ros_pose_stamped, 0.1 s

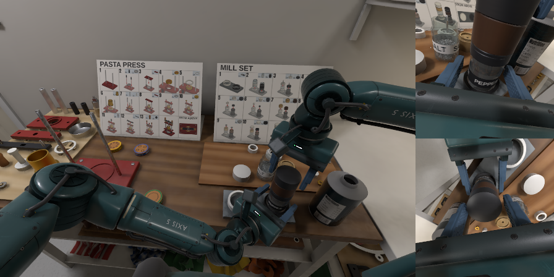R 330 -274 151, 0 0 -100, 84 54 0, 64. L 329 -275 55, 42 -89 -18, -90 -43 1, 72. Base. Camera 112 -22 493, 74 -20 -64, -26 -97 0
right_pose: {position: {x: 0.3299, y: -0.2740, z: 0.1507}, orientation: {x: 0.478, y: 0.878, z: -0.001, w: 0.000}}
right_gripper: {position: 0.0638}
left_pose: {position: {x: 0.3294, y: -0.2747, z: 0.0548}, orientation: {x: 0.649, y: -0.408, z: 0.541, w: 0.346}}
left_gripper: {position: 0.0718}
base: {forward: 0.0000, left: 0.0000, turn_left: 0.000}

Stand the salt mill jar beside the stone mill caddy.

right_pose: {position: {x: 0.3299, y: -0.2740, z: 0.1617}, orientation: {x: 0.478, y: 0.879, z: -0.001, w: 0.000}}
left_pose: {position: {x: 0.3243, y: -0.2630, z: 0.0548}, orientation: {x: 0.649, y: -0.408, z: 0.541, w: 0.346}}
